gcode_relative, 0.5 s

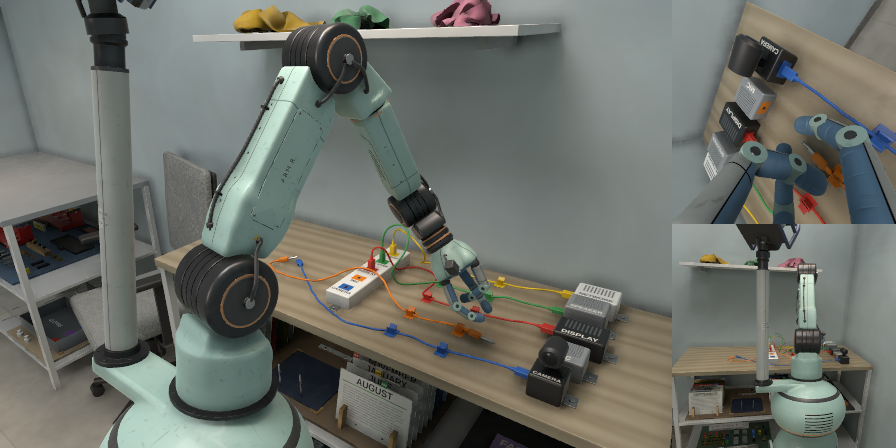R 379 -254 109, 2 -66 -75, 2 75 -66, 31, tips 0 29 103, 18 10 146, -18 10 147. Base. Camera -431 -518 622, 73 57 -37, 60 -80 -3

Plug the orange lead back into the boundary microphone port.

G91 G1 X39.6 Y85.5 Z-9.1 A1.0 B1.1 C0.6 S31.2
